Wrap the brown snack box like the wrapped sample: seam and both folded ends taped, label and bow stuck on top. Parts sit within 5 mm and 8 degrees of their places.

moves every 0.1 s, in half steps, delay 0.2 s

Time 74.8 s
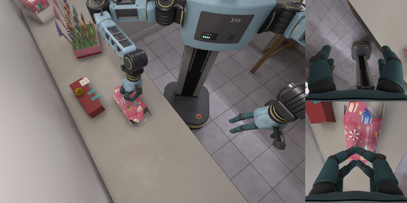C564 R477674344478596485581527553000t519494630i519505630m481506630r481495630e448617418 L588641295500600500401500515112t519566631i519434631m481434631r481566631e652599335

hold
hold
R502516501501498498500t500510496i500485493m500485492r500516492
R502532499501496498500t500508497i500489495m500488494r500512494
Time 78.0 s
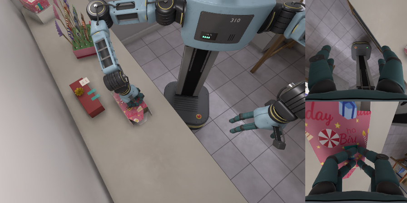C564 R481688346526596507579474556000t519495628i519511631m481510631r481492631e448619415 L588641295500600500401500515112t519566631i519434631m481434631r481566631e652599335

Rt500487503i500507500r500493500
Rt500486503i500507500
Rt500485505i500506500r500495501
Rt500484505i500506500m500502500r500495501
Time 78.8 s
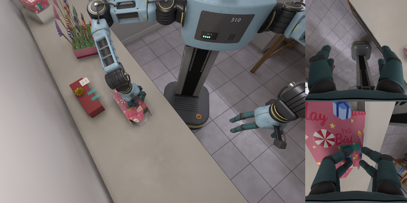C564 R483687347526596507579474556017t519486630i519519631m481515631r481483631e448619416 L588641295500600500401500515112t519566631i519434631m481434631r481566631e652599335

R503506503t500484503
R503506505t500485503
R503500503
R501494502
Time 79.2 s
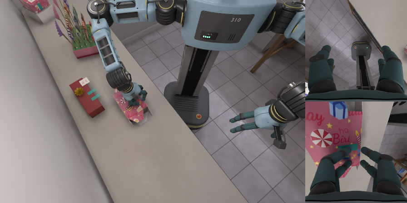C564 R484686348526596507579474556021t519481631i519519631m481518631r481482631e448619416 L588641295500600500401500515112t519566631i519434631m481434631r481566631e652599335

R499484502t500488503
R499476502
R499478502t500496501
Rt500507499
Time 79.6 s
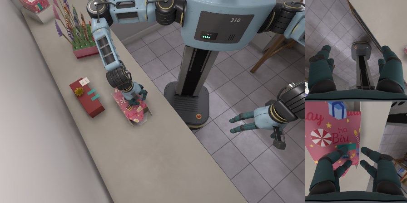C564 R484685348526596507579474556031t519472633i519519631m481518631r481482631e448619416 L588641295500600501401500515112t519566631i519434631m481434631r481566631e652599335

R503492503t500512498
Rt500511498
Rt500507498
hold
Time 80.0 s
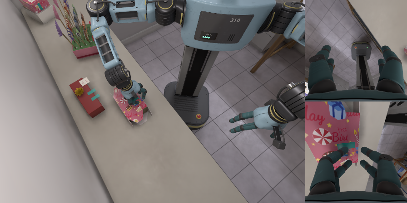C564 R484683348527596507579474556025t519477632i519518631m481518631r481482631e448618417 L588641295500600500401500515112t519566631i519434631m481434631r481566631e652599335

R495502496
R481506488
R477516485
R484530489
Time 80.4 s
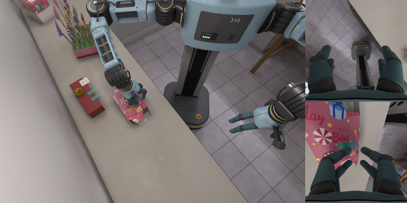C564 R483683348527596507579474556021t519482631i519518631m481518631r481482631e448618417 L588641295500600500401500515112t519566631i519434631m481434631r481566631e652599335

R495532496
hold
hold
Rt500497502
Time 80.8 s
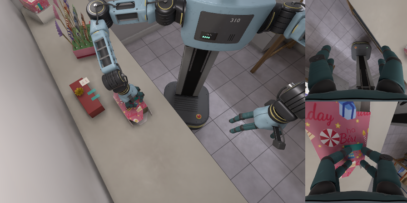C564 R480687346527596507579474556018t519484630i519518631m481518631r481482631e448619415 L588641295500600500401500515112t519566631i519434631m481434631r481566631e652599335

R503496503
R507478506t500496502
R522472517t500495502
R549478533t500497501
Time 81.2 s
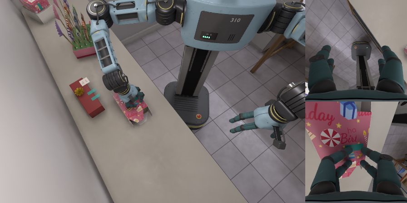C564 R480686346526596507579474556018t519484630i519518631m481518631r481482631e448619415 L588641295500600500401500515112t519566631i519434631m481434631r481566631e652599335

R554500537t499500500
R534524525t500502499
R510532507
hold
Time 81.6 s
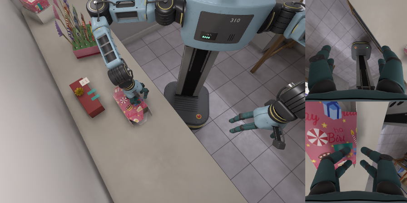C564 R487684350526596507579474556022t518480632i519518631m481518631r481482631e448618418 L588641295500600500401500515112t519566631i519434631m481434631r481566631e652599335

R498510499
Rt500496502
R507494506
R516476511t500494503
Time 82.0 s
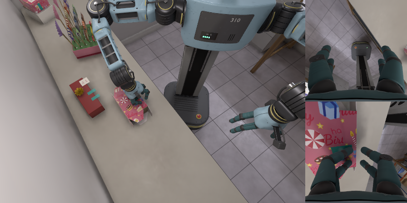C564 R487687350526596507579474556016t519486629i519518631m481518631r481482631e448619417 L588641295500600500401500515112t519566631i519434631m481434631r481566631e652599335

R503460503499500504500t500491502i500502500m500502500r500498500
R477450485496500513500t500495501
R460454472495502524500t500491499i500509500m500510500r500490500
R468464476494502527500t500494499
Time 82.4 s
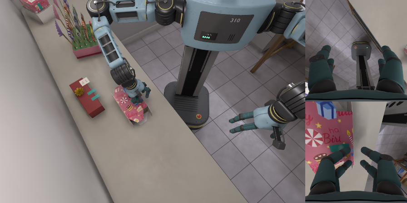C564 R487683350525597507579475556024t519479632i519519631m481518631r481481631e448618418 L588641295501600501401500515112t519566631i519434631m481434631r481566631e652599335

R482474484494502527500i500507500
R493480494493500525500
R497484497494500521500r500499500
hold
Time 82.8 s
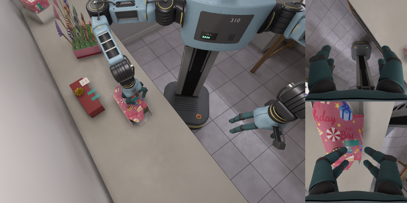C564 R482678346511599504582489556039t519472631i519527631m481527631r481472631e448618416 L588641295500600500401500515112t519566631i519434631m481434631r481566631e652599335

hold
hold
hold
Lt500502499i500498499m500498499r500502499
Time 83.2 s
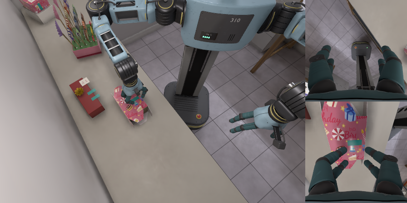C564 R481676346504600501583496556040t519472631i519528631m481528631r481472631e448618415 L588641295500600500401500515112t519566631i519434631m481434631r481566631e652599335

R503498503 Lt500509496i500491496m500491496r500509496
Lt500519489i500481489m500481489r500519489
Lt500524484i500475484m500475484r500525484
Lt500520486i500479485m500479485r500521485
Lt500512491
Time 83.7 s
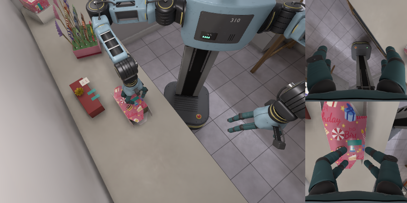C564 R481676346504600501583496556040t519472631i519528631m481528631r481472631e448618415 L588641295500600500401500515112t519579625i519423626m481423626r481577626e652599335

hold
hold
hold
L479520508500482500500t500487509i500513509m500513509r500487509
L454542513500462500500
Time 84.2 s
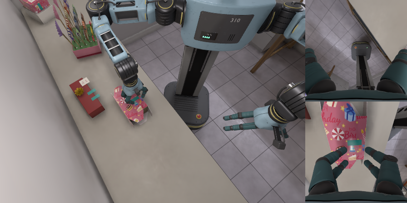C564 R481676346504600502583496556040t519472631i519528631m481528631r481472631e448618415 L588641295500600500401500515112t519595613i519406614m481406614r481594613e652599335

L428564518500442500500i500513508m500513508r500487508
L412578522500430500500t500491505i500511506m500511506r500489506
L397590524498420501500t500500499i500503501m500503501r500497501
L388600527498412501500t500487505i500520508m500520508r500480508
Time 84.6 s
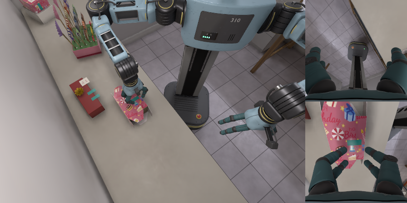C564 R481676346504600502583496556040t519472631i519528631m481528631r481472631e448618415 L582646296501600501400501498112t519582622i519417621m481417621r481583621e648601334

L381604529498408501500t500492504i500508504m500508504r500492504
L381606529499406502500t500481508i500525509m500525509r500475509
L385600528499410502500t500503500i500494498m500494498r500506498
L394594527498416501500t500506498
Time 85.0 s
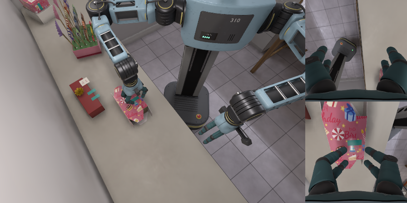C564 R481676346504600502583496556040t519472631i519528631m481528631r481472631e448618415 L564662300501600500412501453112t519573626i519431627m481431627r481569627e634606331

L407582524498426501500
L423570521497436503500i500493497m500493497
L448546514497456503500
hold
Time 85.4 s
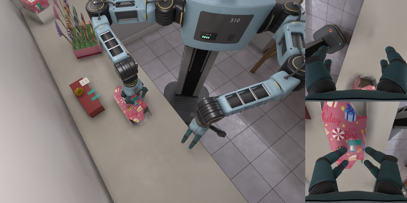C564 R481676346504600502583496556040t519472631i519528631m481528631r481472631e448618415 L546678304501600501444501417112t519574626i519428627m481428627r481573627e616614333

hold
hold
hold
hold
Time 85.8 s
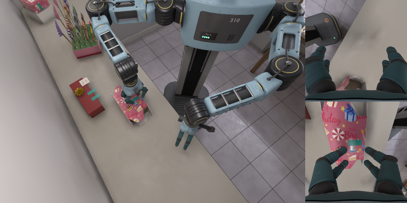C564 R481676346504600502583496556040t519472631i519528631m481528631r481472631e448618415 L539684306500600500461500408112t519575626i519425626m481425626r481575626e609617335

hold
hold
L504498501
L506498502
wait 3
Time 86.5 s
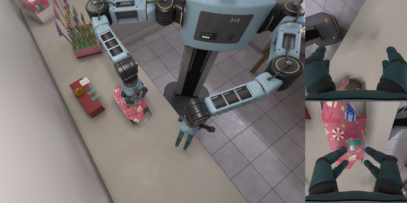C564 R481676346504600502583496556040t519472631i519528631m481528631r481472631e448618415 L539684306500600500461500408112t519575626i519425626m481425626r481575626e610617335

B500500499
B500499493
B501498481
B501498466
B502497453
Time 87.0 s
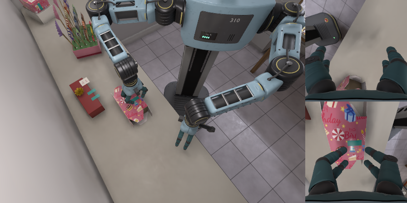C564 R481676347504600502583496555040t519472631i519528631m481528631r481472631e448618416 L539684306500600500461500408112t519575626i519425626m481425626r481575626e609617334

B502495442
B502494434
B502494428
B503494424
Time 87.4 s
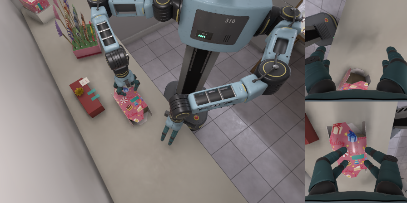C564 R470676359504600501590496544040t519472631i519528631m481528631r481472631e447618432 L522684312500600500449500414112t519575626i519425626m481425626r481575626e596617331

B503494423
B502494425
B502495431
B502495438
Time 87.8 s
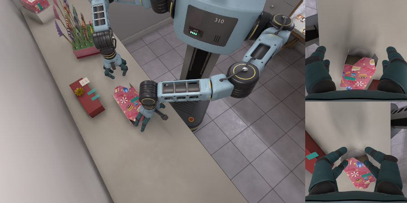C564 R455676384504600500597496524040t519472631i519528631m481528631r481472631e449618460 L496684326500600500432500427112t519575626i519425626m481425626r481575626e572617329

B502496448
B501497460
B501498473
B501499487
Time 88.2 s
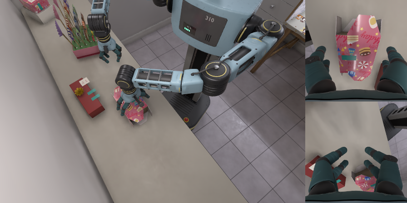C564 R448676407504600499600496505040t519472631i519528631m481528631r481472631e455618483 L477683343500600499419500441112t519575626i519425626m481425626r481575626e552617331

hold
L502500499
hold
hold
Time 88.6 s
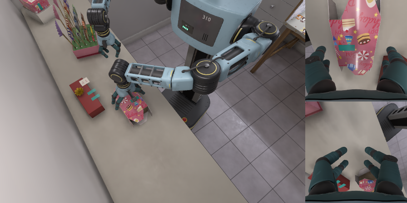C564 R446676413504600499600496500040t519472631i519528631m481528631r481472631e458618489 L472683348500600499416500445112t519575626i519425626m481425626r481575626e547617332

hold
L507530498
L512558495502498501500
L512566493
